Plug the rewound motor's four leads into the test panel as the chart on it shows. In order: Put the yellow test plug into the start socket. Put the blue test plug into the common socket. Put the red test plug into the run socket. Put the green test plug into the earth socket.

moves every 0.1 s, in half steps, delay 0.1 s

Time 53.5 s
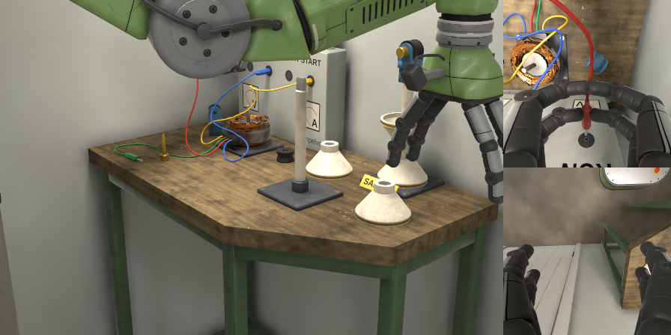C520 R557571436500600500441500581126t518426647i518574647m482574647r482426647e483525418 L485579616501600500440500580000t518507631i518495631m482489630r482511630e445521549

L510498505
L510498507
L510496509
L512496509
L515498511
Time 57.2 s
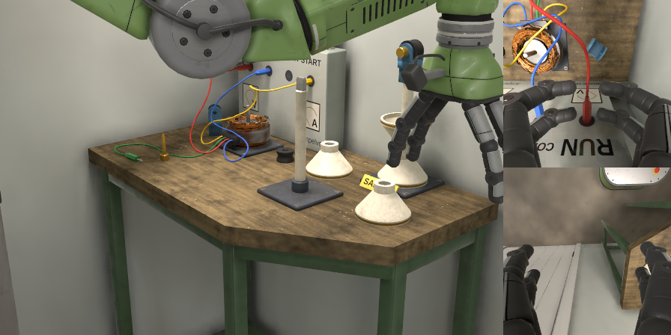C520 R557571436500600500441500581126t518426647i518574647m482574647r482426647e483525418 L487573618501600501444500583024t518520630i518480630m482480631r482520630e446518551

L424472452500544500500
L419490448498550502500
L419510448498552502500
L425524448498552502500
L429536450498550502500
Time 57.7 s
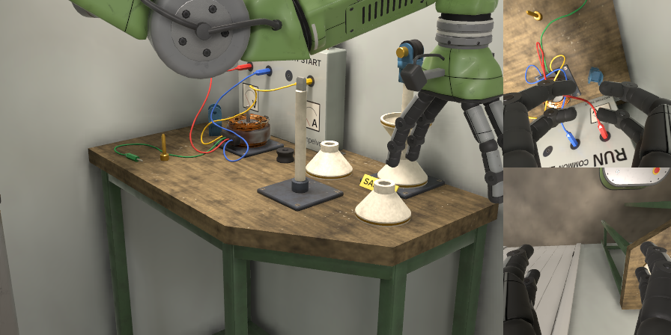C520 R557571435500600500441500581126t518426647i518574647m482574647r482426647e483525418 L467570606502600501484499599024t518520630i518480630m482480631r482520630e433530537

L432544450498548502500
L434552451500546502500
L438556453500546502500
L440558453500546502500
L442558455500544502500
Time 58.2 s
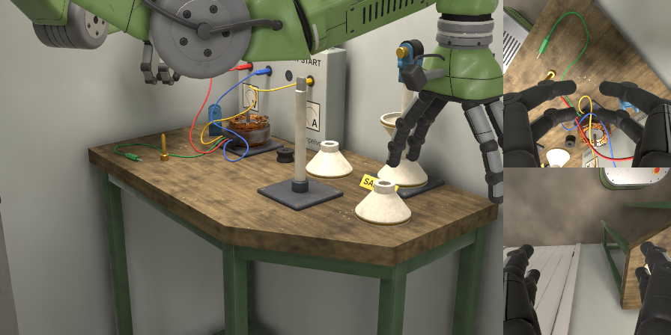C520 R557571436500600500441500581126t518426647i518574647m482574647r482426647e483525418 L451581594501600500524500597024t518520630i518480630m482480631r482520630e424537524

L444560455500544502500
L448562455500542500500
L450564455500540500500
L454564460500538502500
L467558472500526502500
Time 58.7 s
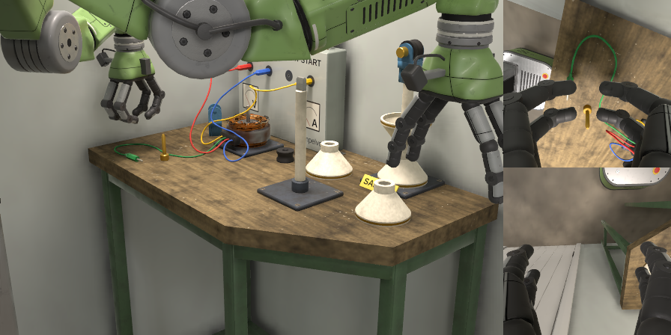C520 R557571435500600500441500581126t518426647i518574647m482574647r482426647e484525418 L436598582501600500561500579024t518520630i518480630m482480631r482520630e416543508

L483546485500514500500
L492526494
hold
hold
hold
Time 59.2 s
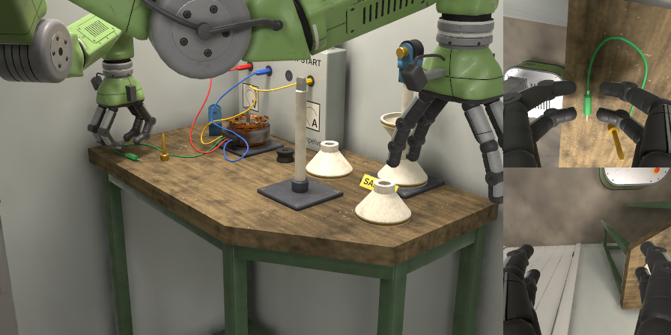C520 R557571436500600500441500581126t518426647i518574647m482574647r482426647e484525418 L432609579500600499571500570024t518520630i518480630m482480631r482520630e415545503

L500508498
L502520498502498500500
L502526500
L500526500
L498522500
